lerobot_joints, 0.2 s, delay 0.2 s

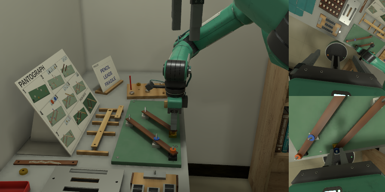R joints 37 44 -66 120 -129 93 -96, 422 -185 842, 0 -1 -100, -31 -95 1, 19. L joints 91 26 -65 108 100 -114 85, 493 74 1237, 0 0 -100, 0 -100 0, 110. Torso joints 718. Base. Camera 723 698 1361, -20 -90 -40, -98 21 0
{"right_j1.pos": 37.1, "right_j2.pos": 44.5, "right_j3.pos": -66.2, "right_j4.pos": 120.1, "right_j5.pos": -129.2, "right_j6.pos": 93.3, "right_j7.pos": -95.6, "right_grip.pos": 17, "left_j1.pos": 91.3, "left_j2.pos": 25.8, "left_j3.pos": -65.0, "left_j4.pos": 108.2, "left_j5.pos": 99.6, "left_j6.pos": -113.9, "left_j7.pos": 84.7, "left_grip.pos": 100, "t1.pos": 717.7, "forward.pos": 0.0, "left.pos": 0.0, "turn_left.pos": 0.0}

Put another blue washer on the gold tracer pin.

{"right_j1.pos": 36.6, "right_j2.pos": 44.5, "right_j3.pos": -66.6, "right_j4.pos": 119.4, "right_j5.pos": -129.9, "right_j6.pos": 92.5, "right_j7.pos": -95.9, "right_grip.pos": 0, "left_j1.pos": 91.3, "left_j2.pos": 25.8, "left_j3.pos": -65.0, "left_j4.pos": 108.2, "left_j5.pos": 99.6, "left_j6.pos": -113.9, "left_j7.pos": 84.7, "left_grip.pos": 100, "t1.pos": 717.7, "forward.pos": 0.1, "left.pos": 0.0, "turn_left.pos": 0.0}
